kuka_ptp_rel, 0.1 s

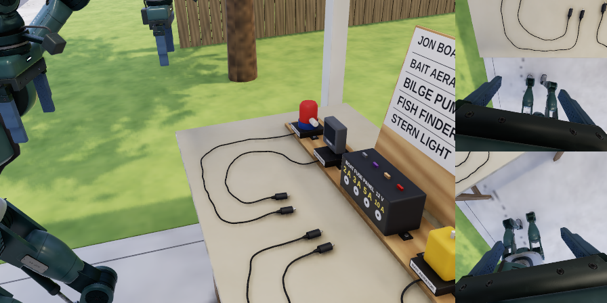R joints 152 41 -110 110 -40 98 -116, 311 -160 1218, 0 0 -100, 0 -100 0, 110. L joints 138 27 -123 70 -49 99 -147, 498 207 1214, 0 0 -100, 0 -100 0, 110. Torso joints 381. Base. Camera 666 -800 1496, -3 87 -50, 100 -1 -7

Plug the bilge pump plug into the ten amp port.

R: PTP_REL {A1 0.27, A2 0.13, A3 0.12, A4 0.29, A5 0.16, A6 0.03, A7 0.22}
L: PTP_REL {A1 0.35, A2 0.25, A3 0.04, A4 0.56, A5 0.02, A6 -0.04, A7 0.27}
SET_base({forward 18.5, left 0.6, turn_left 1.29})
